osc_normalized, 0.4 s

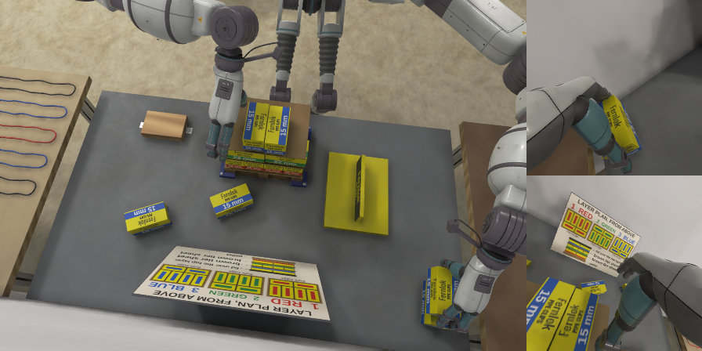R 640 -238 272, 0 -1 -100, 97 -26 0, 119, tips 22 -23 146, 30 141 146, 6 139 149. L 994 330 127, 1 0 -100, -99 14 -1, 119, tips 20 18 150, 30 -132 153, 6 -120 155. Camera 1074 -135 1037, -38 -2 -93, -6 100 1

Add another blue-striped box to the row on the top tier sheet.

[0.317, -0.420, -0.238, 0.007, 0.002, -0.383, -1.00, 0.000, 0.000, 0.000, 0.000, -0.007, 0.004, 0.000, 0.000, 0.000, -0.398, -0.378, 0.165, 0.003, -0.005, 0.021, -0.83, 0.000, 0.000, 0.000, 0.000, 0.000, 0.000, 0.000, 0.000, 0.000]
